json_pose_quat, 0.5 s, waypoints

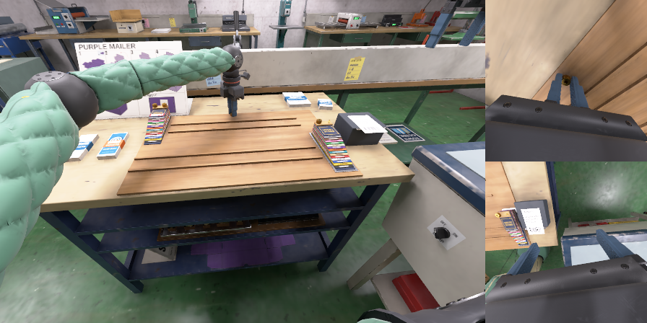R 599 -718 308, 0 0 -100, 0 -100 0, 110. L 895 -165 25, 0 1 -100, -94 -33 -1, 17. Camera 144 -27 400, 74 -18 -65, -24 -97 0
{"right": {"position": [0.599, -0.718, 0.308], "rotation": [0.001, -1.000, 0.000, 0.001], "gripper": 0.110}, "left": {"position": [0.895, -0.165, 0.025], "rotation": [0.004, -0.816, 0.578, 0.000], "gripper": 0.017}}

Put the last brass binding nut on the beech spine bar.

{"right": {"position": [0.598, -0.718, 0.309]}, "left": {"position": [0.885, -0.178, 0.093], "rotation": [0.004, -0.846, 0.532, 0.000], "gripper": 0.014}}
